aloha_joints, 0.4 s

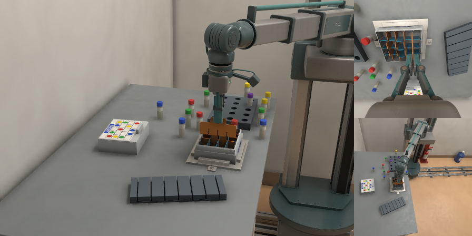R joints 28 96 176 182 0 -96 -117, 766 -387 134, 0 0 -100, 100 -3 0, 1. Torso joints 642. Base. Camera 1866 -237 635, -88 -22 -41, -24 97 0
[0.495, 1.669, 0.176, 0.182, -0.001, -1.667, -2.037, 0.01, 0.642, 0.000, 0.000, 0.000]

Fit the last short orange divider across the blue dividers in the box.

[0.495, 1.639, 0.175, 0.181, -0.001, -1.638, -2.036, 0.00, 0.642, 0.000, 0.000, 0.000]
